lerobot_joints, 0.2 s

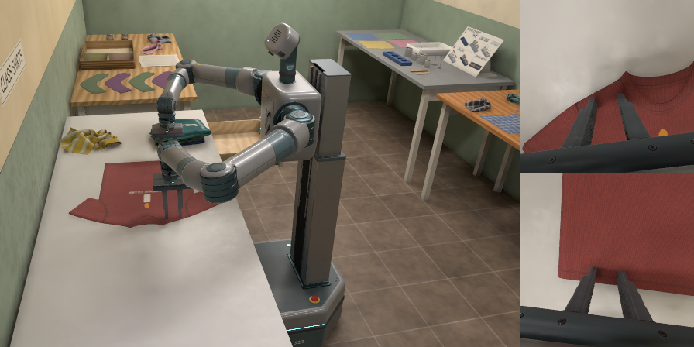R joints 86 49 -96 122 82 -84 -14, 502 -232 795, 0 0 -100, 100 -5 0, 38. L joints 87 44 -97 119 83 -83 -18, 520 202 794, 0 0 -100, 100 -5 0, 38. Torso joints 608. Base. Camera 599 1710 1805, -23 -84 -49, -97 24 4
{"right_j1.pos": 85.8, "right_j2.pos": 49.3, "right_j3.pos": -96.1, "right_j4.pos": 122.4, "right_j5.pos": 82.4, "right_j6.pos": -83.7, "right_j7.pos": -13.6, "right_grip.pos": 29, "left_j1.pos": 86.8, "left_j2.pos": 44.4, "left_j3.pos": -97.2, "left_j4.pos": 118.8, "left_j5.pos": 83.2, "left_j6.pos": -82.7, "left_j7.pos": -17.8, "left_grip.pos": 29, "t1.pos": 607.8, "forward.pos": 0.0, "left.pos": 0.0, "turn_left.pos": 0.0}

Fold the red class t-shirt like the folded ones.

{"right_j1.pos": 85.6, "right_j2.pos": 49.2, "right_j3.pos": -96.1, "right_j4.pos": 122.3, "right_j5.pos": 82.2, "right_j6.pos": -83.6, "right_j7.pos": -13.6, "right_grip.pos": 29, "left_j1.pos": 86.4, "left_j2.pos": 44.3, "left_j3.pos": -97.4, "left_j4.pos": 118.5, "left_j5.pos": 82.9, "left_j6.pos": -82.5, "left_j7.pos": -17.9, "left_grip.pos": 29, "t1.pos": 607.5, "forward.pos": 0.0, "left.pos": 0.0, "turn_left.pos": 0.0}
